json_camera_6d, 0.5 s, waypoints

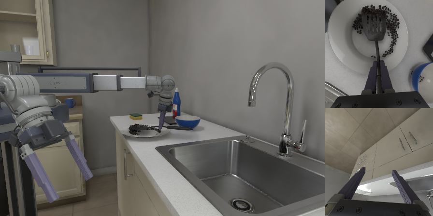R -191 159 424, 53 85 -10, 40 -14 91, 80. L -6 91 1049, -14 87 47, 34 -40 85, 9. Camera 308, 0 -99 -15
{"right": {"position": [-0.191, 0.159, 0.424], "rotation": [-0.752, 0.516, 0.411, 0.399, -0.141, 0.906], "gripper": 0.080}, "left": {"position": [-0.006, 0.091, 1.049], "rotation": [-0.929, -0.278, 0.245, 0.345, -0.404, 0.847], "gripper": 0.009}}

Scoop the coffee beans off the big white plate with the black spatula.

{"right": {"position": [-0.191, 0.150, 0.422], "rotation": [-0.752, 0.515, 0.411, 0.399, -0.140, 0.906], "gripper": 0.080}, "left": {"position": [-0.007, 0.082, 1.048], "rotation": [-0.929, -0.278, 0.245, 0.345, -0.404, 0.847], "gripper": 0.000}}
